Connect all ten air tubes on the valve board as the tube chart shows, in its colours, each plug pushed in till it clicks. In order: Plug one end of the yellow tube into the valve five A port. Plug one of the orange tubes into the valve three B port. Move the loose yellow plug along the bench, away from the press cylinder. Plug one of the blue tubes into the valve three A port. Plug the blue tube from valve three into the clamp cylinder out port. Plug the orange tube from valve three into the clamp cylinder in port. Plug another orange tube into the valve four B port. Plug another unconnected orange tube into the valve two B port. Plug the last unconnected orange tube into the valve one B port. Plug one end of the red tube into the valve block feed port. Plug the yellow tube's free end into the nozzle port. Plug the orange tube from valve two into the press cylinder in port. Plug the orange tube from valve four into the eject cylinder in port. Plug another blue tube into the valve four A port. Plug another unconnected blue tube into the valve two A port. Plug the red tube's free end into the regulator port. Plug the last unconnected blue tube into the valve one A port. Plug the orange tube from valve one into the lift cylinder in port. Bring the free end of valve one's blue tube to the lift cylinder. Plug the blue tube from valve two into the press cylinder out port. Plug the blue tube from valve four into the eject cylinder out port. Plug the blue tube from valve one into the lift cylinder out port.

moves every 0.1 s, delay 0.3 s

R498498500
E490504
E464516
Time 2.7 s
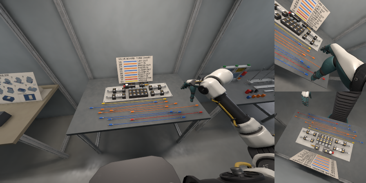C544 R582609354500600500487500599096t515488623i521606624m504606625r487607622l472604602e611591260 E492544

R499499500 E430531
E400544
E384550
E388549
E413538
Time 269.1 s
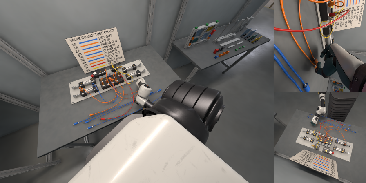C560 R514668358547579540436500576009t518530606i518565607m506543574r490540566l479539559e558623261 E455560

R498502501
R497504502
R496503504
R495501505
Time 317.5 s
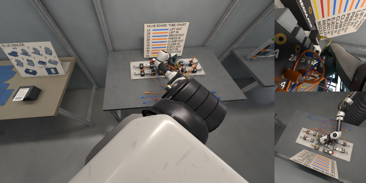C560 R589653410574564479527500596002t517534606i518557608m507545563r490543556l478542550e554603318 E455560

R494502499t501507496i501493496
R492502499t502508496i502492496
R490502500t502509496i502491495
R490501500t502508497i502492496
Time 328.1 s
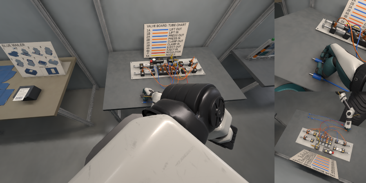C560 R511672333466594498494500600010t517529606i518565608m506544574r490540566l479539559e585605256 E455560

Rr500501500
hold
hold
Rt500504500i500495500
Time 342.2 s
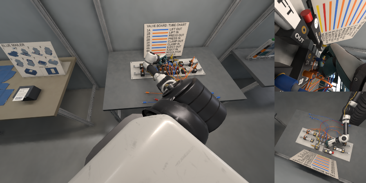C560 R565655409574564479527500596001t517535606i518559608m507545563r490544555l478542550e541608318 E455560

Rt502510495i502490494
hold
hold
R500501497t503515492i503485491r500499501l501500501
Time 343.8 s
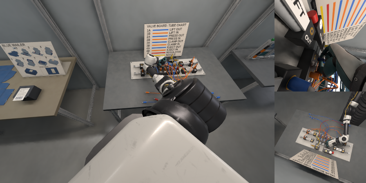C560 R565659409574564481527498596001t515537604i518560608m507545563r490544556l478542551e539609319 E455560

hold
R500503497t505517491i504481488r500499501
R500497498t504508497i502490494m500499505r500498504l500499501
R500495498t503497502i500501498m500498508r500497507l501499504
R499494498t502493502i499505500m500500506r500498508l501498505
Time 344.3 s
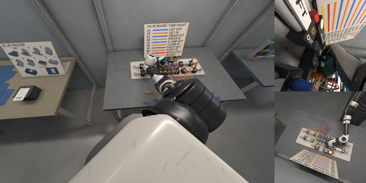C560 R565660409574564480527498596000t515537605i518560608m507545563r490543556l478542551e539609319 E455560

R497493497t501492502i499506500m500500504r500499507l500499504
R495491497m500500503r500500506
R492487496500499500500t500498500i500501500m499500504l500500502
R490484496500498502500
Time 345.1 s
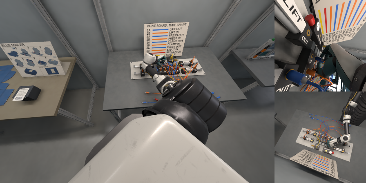C560 R561653407573566482524500597010t518529607i518565608m506544574r490540568l478540558e544609315 E455560

R508500475500491507500
R511506482500492505500
R513508491500495503500t500499500
R511507497
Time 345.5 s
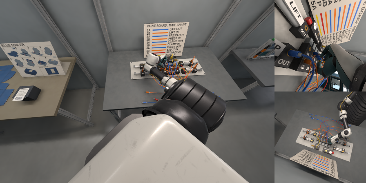C560 R562650399569572493511500599009t518530606i518565608m506543574r490540566l479539560e563607307 E455560

R507502500500500501500
hold
R500499499
hold
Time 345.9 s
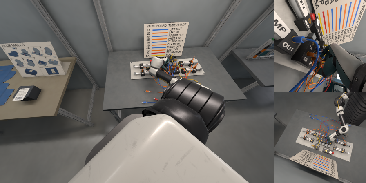C560 R566653397567574496506500600010t518529606i518565608m506543574r490540566l479539560e571603305 E455560

Ri500499500
hold
hold
Rm499501500
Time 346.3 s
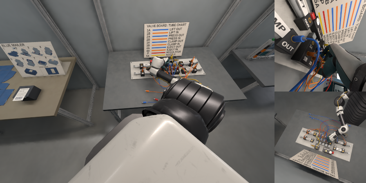C560 R566653397567574496506500600010t518529606i518565608m506543574r490540566l479539560e572603305 E455560

Rt500505500i500495500
hold
R500499500i501495500
Rt500502500i501494500m501500501
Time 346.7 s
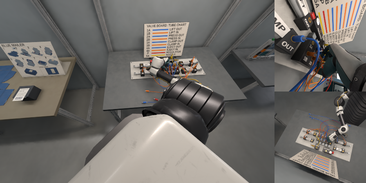C560 R566653397567574496506500600009t518530606i518563608m506544574r490540566l479539560e572603305 E455560

hold
Rt500502500i500494500
Rt500503500i500499499
Ri500500499
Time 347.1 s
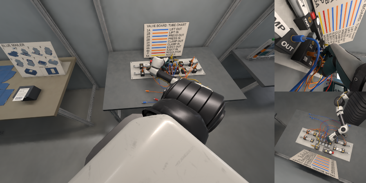C560 R566653397567574496506500600001t517534607i519557609m506544574r490540566l479539560e571603305 E455560

Rt501506496i502491495m500500499r500500499l500500499
Rt502514491i504483490m500500497r500500497l500500497
Rt503520486i505478484
Ri505478484m500500497r500500497l501501497
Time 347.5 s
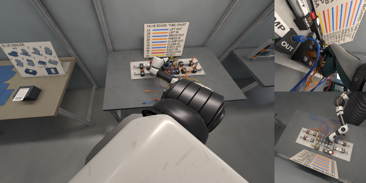C560 R566653397567574496506500600000t517536607i518557609m507544574r490540566l479539559e571603305 E455560

Rm500500497r500500497l501501498
Rm500500497r500500497l501501498
R499499499t503521486i506477483m500500497r500500497l500500498
R499500499
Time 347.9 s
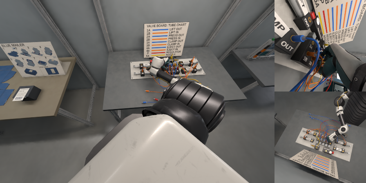C560 R566653397567574496506500600000t518535607i518556609m507544570r490540562l479540556e571603305 E455560

R496502499t503517489i504483487m500500497r500501497l500500498
R496504499l500501498
R496506499i504482487m500500497r500501498
R496508499t503518488i504482486m500501498r500501498l500501499
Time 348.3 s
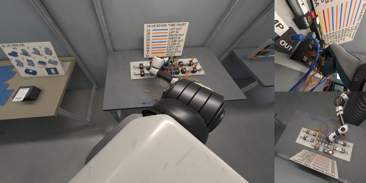C560 R566653397567574496507500600000t518541604i520550606m507544566r490540559l479540553e571603305 E455560

R496510499l500501499
R496512498r499501499
R496514498r499501499
R496515497
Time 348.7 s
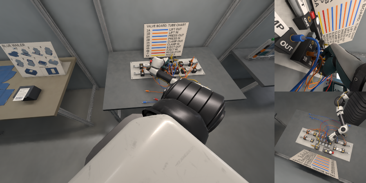C560 R566653398567574496506499600000t517541604i520550607m507545563r490542557l478541552e570604306 E455560

R496517497r500501499
hold
Rm500500499
hold
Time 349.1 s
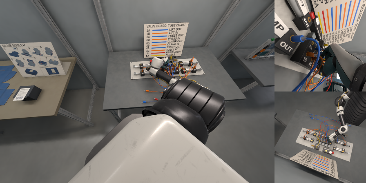C560 R566654399567574497506498600000t517541604i520550606m507545563r490542556l478542551e569604307 E455560

hold
R498507497t503516490i504484488m499500501r500500501
R500498498t502505497i501496495m499500502r500499504l500500502
R500495499t501493502i499510500m500499506r500498508l501498504
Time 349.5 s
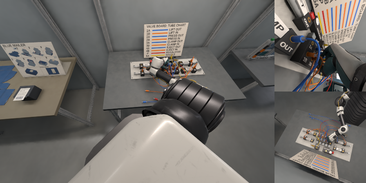C560 R566654400567574497506498600000t517541604i520550606m507545563r490543556l478542551e569604308 E455560

R498493499t500489502i498515501m500499506r500499505l501497507
R494490498t501487503i498515502m500499506
R493487498t501490501i498512501m500500504r500500502l500499504
R490481499t500497500
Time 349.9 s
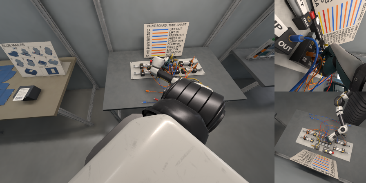C560 R567653397566575496506500600000t517535606i519557606m507544568r490541562l479540555e572602305 E455560

R487476499t500501500i500504500m500500504r500500502
R481472493i500501501r500500502
R478472485i500497501
R479480475i500496500
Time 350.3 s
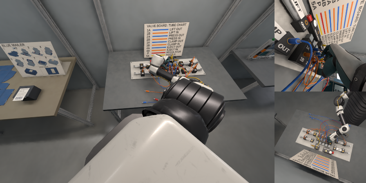C560 R563647397567574496506500600013t518528607i517569607m506544572r490541564l478539559e573600307 E455560

R483490469r500499501
R489498471i501498500
R492500478i500499500
R496500488i500499500
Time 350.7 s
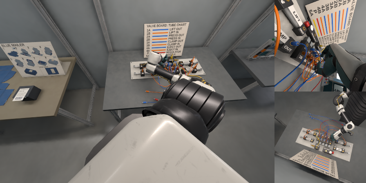C560 R556639389567574496506500600010t518529607i517566608m506544574r490541566l479539559e575598306 E455560

hold
hold
hold
hold
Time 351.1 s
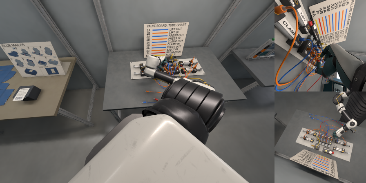C560 R554640384567574496506500600010t518529607i518565608m506544575r490540566l479539559e577599304 E455560

R498499499
R497500500
hold
R498499501
hold
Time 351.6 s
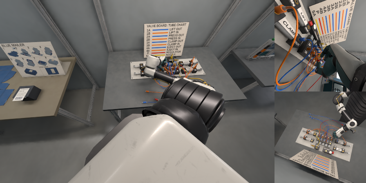C560 R554640384567574496506500600010t518529607i518565608m506544575r490540566l479539559e576600304 E455560

hold
hold
B502500495
B507499481
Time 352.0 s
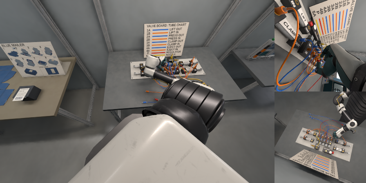C560 R554640384567574496506500600010t518529607i518565608m506544575r490540566l479539559e575600304 E455560

B514497463
B519495451
B520495449
B517496458
B510498476
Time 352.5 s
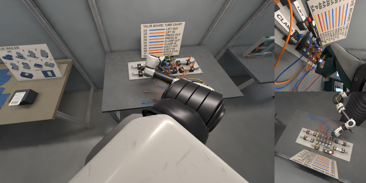C560 R553640385567574496506500600010t518529607i518565608m506544575r490540566l479539559e576601304 E455560

hold
hold
hold
hold
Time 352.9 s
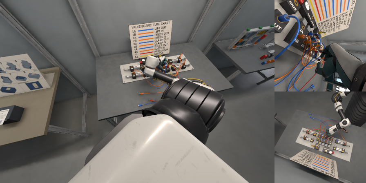C560 R554640384567574495506501600010t518529607i518565608m506544575r490540566l479539559e576600302 E455560

hold
R495500490
R491501478500499501500
R486504464504497504500
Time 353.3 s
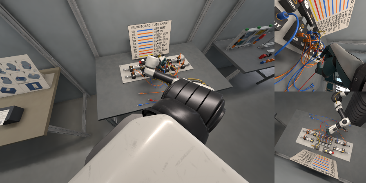C560 R554640384567574496506500600010t518529607i518565608m506544575r490540566l479539559e575600304 E455560

R485508457509495508500
R485510455512494512500
R486511458511493514500
R486511462510493516500
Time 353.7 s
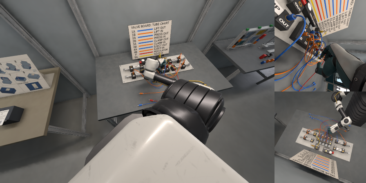C560 R550641375564577500504497600010t518529607i518565608m506544575r490540566l479539559e581601296 E455560

R486511464508493517500
R486510465507494519500
R486510466505495519500
R487511466502496520500
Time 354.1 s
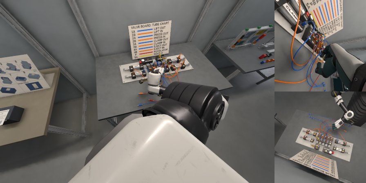C560 R544646360548586518497482598010t518529607i518565608m506544575r490540566l479539559e590595284 E455560

R487511467500497521500
R488511469498499521500
R488511471497501520500
R488511472495502520500
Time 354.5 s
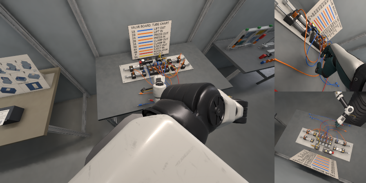C560 R539651347523594525496475597010t518529607i518565608m506544575r490540566l479539559e598587274 E455560

R488511473494503519500
R489512474492504519500
R490513476491505518500
R492516480491505517500
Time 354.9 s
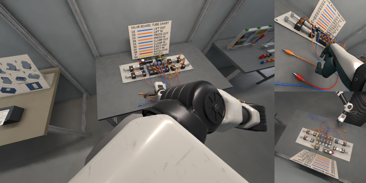C560 R534655336497598521504479598010t518529607i518565608m506544575r490540566l479539559e600584266 E455560

R494517486491505514500
R495517491492504511500
R496514494494502508500
R497509497
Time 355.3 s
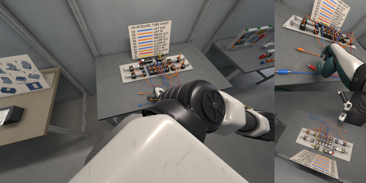C560 R530661327475596512514491599010t518529607i518565608m506544575r490540566l479539559e600583259 E455560

hold
R498499500499500500500
hold
hold
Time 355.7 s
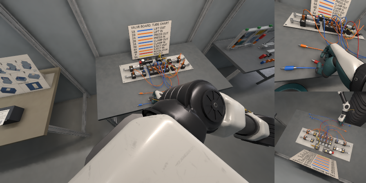C560 R529666325466594506517500598010t518529607i518565608m506544575r490540566l479539559e599585257 E455560

R498499500
R498502500501501500500
R498508499501502500500
R499513499500503500500
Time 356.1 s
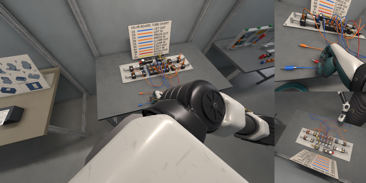C560 R529666325466594505517500598010t518529607i518565608m506544575r490540566l479539559e600584258 E455560

R498514499
R498511500
R498506500
hold
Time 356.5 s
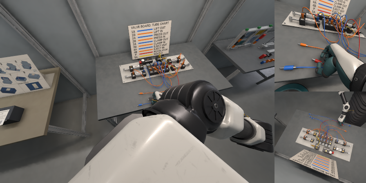C560 R529669325466594507520500598010t518529607i518565608m506544575r490540566l479539559e596590252 E455560

R499500501
R499499503
R500499505
R500499507
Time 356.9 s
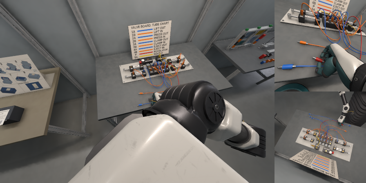C560 R529672325466594507520500598010t518529607i518565608m506544575r490540566l479539559e594591251 E455560

R501499508500501499500
R500499509
R500499509
R500500509
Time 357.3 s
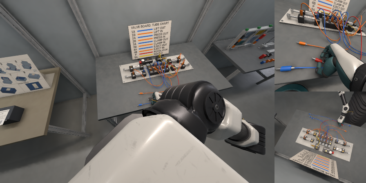C560 R529672327466594507520500598010t518529607i518565608m506544575r490540566l479539559e595591254 E455560

R500502508
R500503506
hold
R499500501
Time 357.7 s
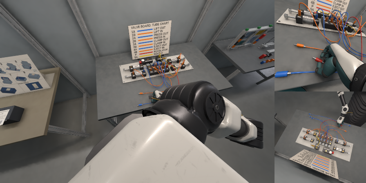C560 R530672330467594507521500598010t518529607i518565608m506544575r490540566l479539559e596591258 E455560

hold
Rt499500500
Rt499505500i500495500
R499500500500504500500
R500500499500508500500i501495500
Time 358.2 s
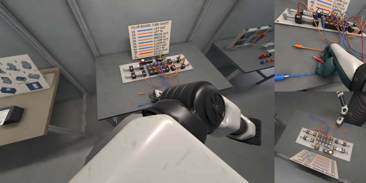C560 R530673331467594507521500598010t518529607i518565608m506544575r490540566l479539559e596591259 E455560

R500500498500512500500i501495500
R501500497500512500500t500498500i500499500
Rt500500499i500497498m500500498r500501498l500500499
Rt500501498m500500497r500500497l501500497
